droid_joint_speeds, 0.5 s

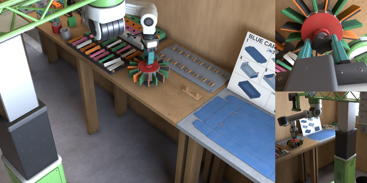R joints -75 82 109 122 -73 -79 -23, 645 81 121, 0 0 -100, -45 -89 0, 43. Torso joints 540. Base. Camera -415 -911 1161, 53 54 -65, 70 -71 -1

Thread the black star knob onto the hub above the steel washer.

[0.01, 0.01, 0.00, 0.00, 0.00, 0.00, 2.09, 0.64, -0.002, 0.000, 0.000, 0.000]
